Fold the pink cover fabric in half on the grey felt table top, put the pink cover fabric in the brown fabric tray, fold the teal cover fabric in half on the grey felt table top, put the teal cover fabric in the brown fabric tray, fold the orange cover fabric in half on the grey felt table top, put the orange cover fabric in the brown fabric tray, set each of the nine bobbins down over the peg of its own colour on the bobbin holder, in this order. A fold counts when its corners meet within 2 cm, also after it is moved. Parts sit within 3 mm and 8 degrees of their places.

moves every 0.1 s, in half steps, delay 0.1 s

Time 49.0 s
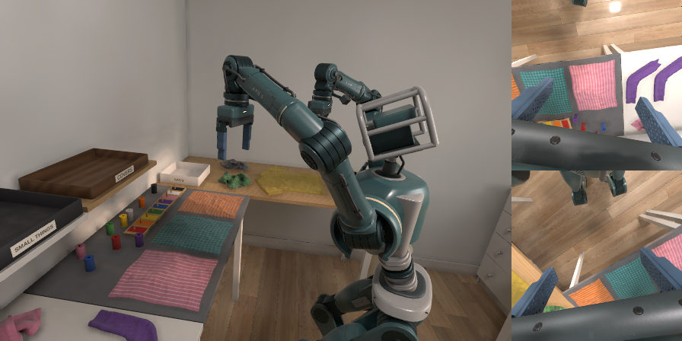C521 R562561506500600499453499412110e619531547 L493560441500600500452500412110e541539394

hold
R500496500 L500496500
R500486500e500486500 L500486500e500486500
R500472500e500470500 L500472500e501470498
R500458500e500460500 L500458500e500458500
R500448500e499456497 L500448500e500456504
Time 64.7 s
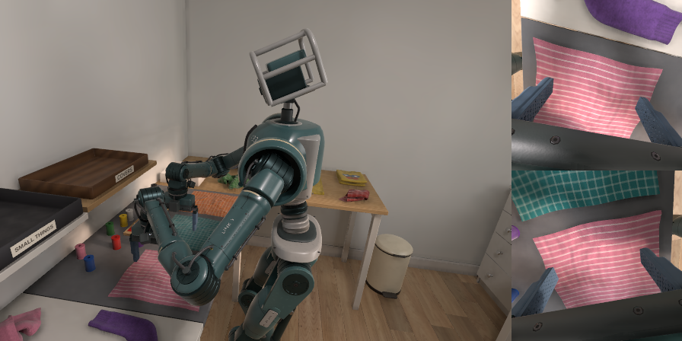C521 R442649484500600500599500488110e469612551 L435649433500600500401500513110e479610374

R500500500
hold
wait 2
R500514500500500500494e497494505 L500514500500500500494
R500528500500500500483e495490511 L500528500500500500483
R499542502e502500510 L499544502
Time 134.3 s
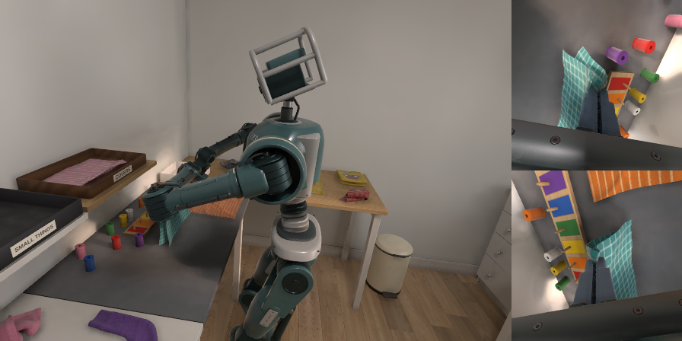C521 R431649556454588506588547489002e503585610 L424649506453588506412453511002e445595428

R533526496499500497500 L531526495499500497500
R533526496 L533524496
R530526497501500498500 L530524497499500497500
R530526497500500496500 L530528497498500495500
R530528497499500493500 L530528497498500495500
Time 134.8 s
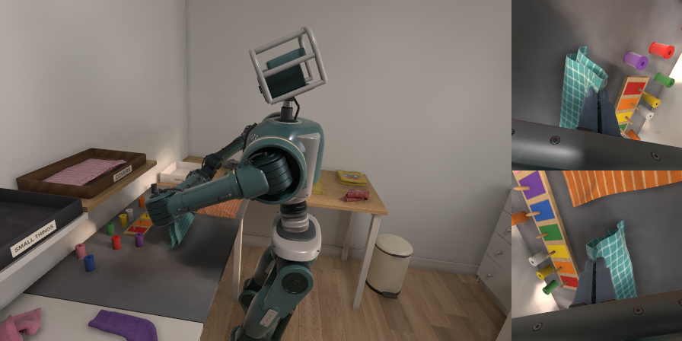C521 R440656555455589506588545489002e506587611 L432656505455589506412454511002e447599428

R529528496499500493500 L530528497501500494500
R529530496499500493500e502502501 L530528497499500493500
R530530497499500493500 L529528494499500493500
R528530498499500493500 L529530496500500491500
R530530497498500490500 L529530496498500490500
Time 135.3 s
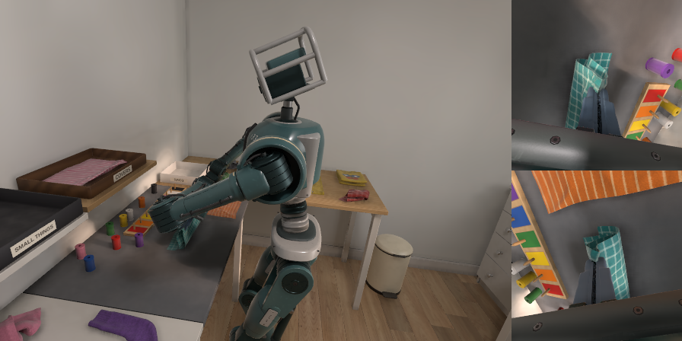C521 R448664554461592505591540489002e508588611 L440664504460592505409460511002e449604428

R530530497499500488500 L530530497497500488500
R530530497500500487500 L530530497499500488500
R530530497499500484500 L531530495498500486500
R530530497497500483500 L531530495498500481500
R532532498498500481500 L532530498499500479500
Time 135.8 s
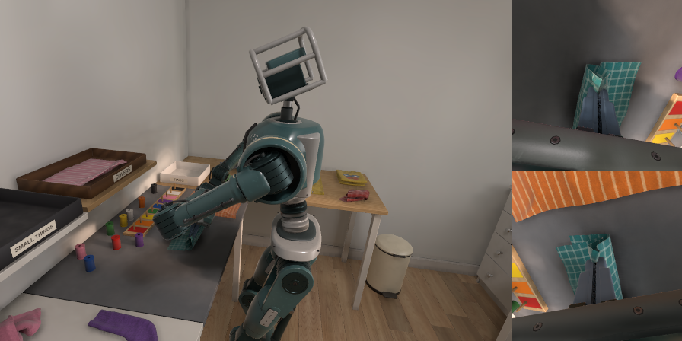C521 R456672553471596504595529488002e508591610 L448672502471596503405471512002e452609428

R532532498498500477500 L530530497497500479500
R530530497497500474500 L530530497496500476500
R529530496497500474500 L529530496497500474500
R521524497500500478500 L521524497498500477500
R514518498499500484500 L516516499500500482500
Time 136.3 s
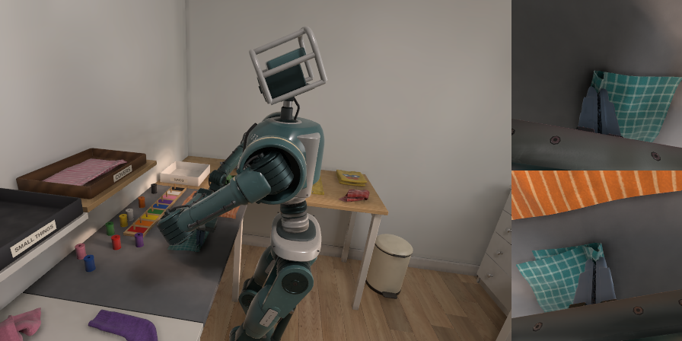C521 R464681552492600501599508488002e505593608 L457680502492600501401492512002e455613428

R507508499498500490500 L509508500500500491500
hold
hold
L501504498
R502502501500500500510 L501504498500500500510
R502500501 L501504498500500500509
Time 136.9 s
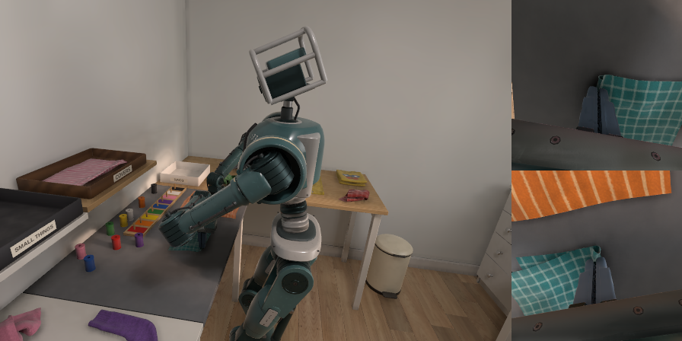C521 R466683552500600500599500488002e504594607 L459682502500600500401500512002e456614428

R502498501500500500520 L501502498500500500517
R500496500 L500498500
R501496498500500500516 L502496501500500500515
R501496498 L502494501
R502496501500500500516 L502494501500500500511
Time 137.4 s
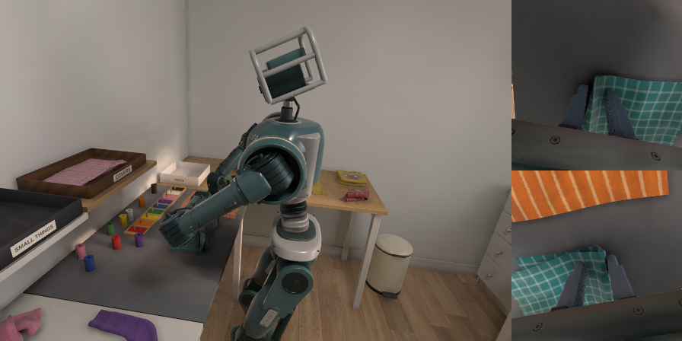C521 R467682552500600500599500488033e504594607 L459682501500600500401500512030e456614427

R502496501 L503496499e495492502
R501496498500500500515 L503496499500500500511
R501494498 L502494501
R501494498500500500515 L504494500500500500511
R500494500 L504494500
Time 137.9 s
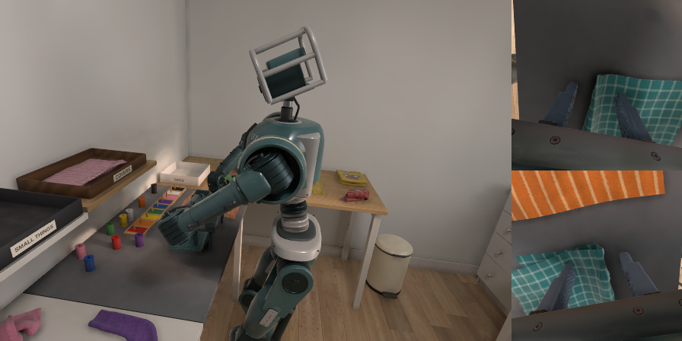C521 R467681552500600500599500488060e504593608 L460681501500600500401500512051e455613428

R501494498500500500515 L503496499500500500510
R501494498 L503494499
R501494498 L503494499
hold
hold
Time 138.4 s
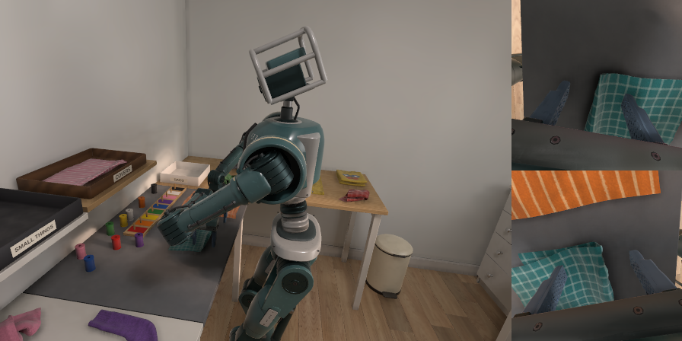C521 R467679551500600500599500488084e505593608 L461679501500600500401500512070e455612427

R498500499
hold
R500502500
R500508500 L500508500
R500514500 L500514500
R501518498 L502518501
R503518499 L500518500
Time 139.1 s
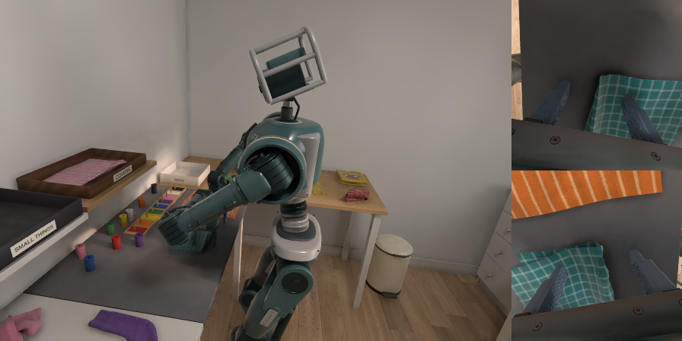C521 R467681551500600500599500488084e504594608 L461680501500600500401500512070e455613427

R502516501 L500516500
R503512499 L500512500
R507506499 L502506501
R512502499
R514500498 L503502499
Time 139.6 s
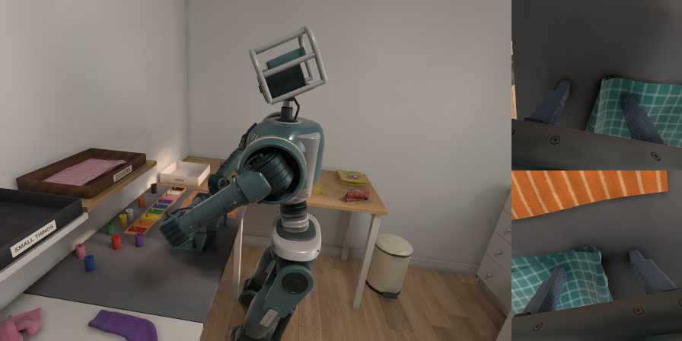C521 R468684551500600500599500488084e504595607 L461684501500600500401500512070e456614428

R514500498
R513502500 L503502499
R514502498 L503502499
R514500498 L504502500
R514500498
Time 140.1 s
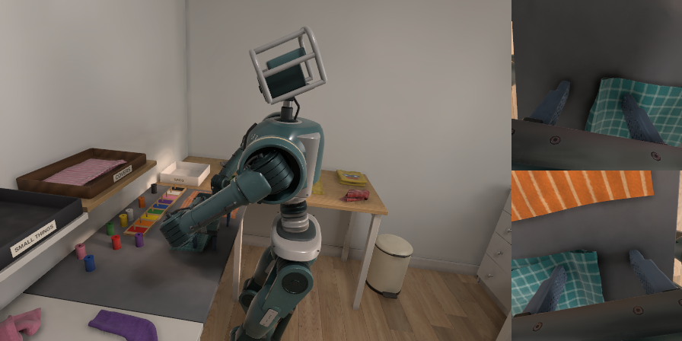C521 R472684550500600500599500488084e506595608 L461684501500600500401500512070e456614428

R513500500 L503502499
R512500497 L503502499
R512500497 L503502499
R514502498 L503502499
R513502500e499496502 L503502499
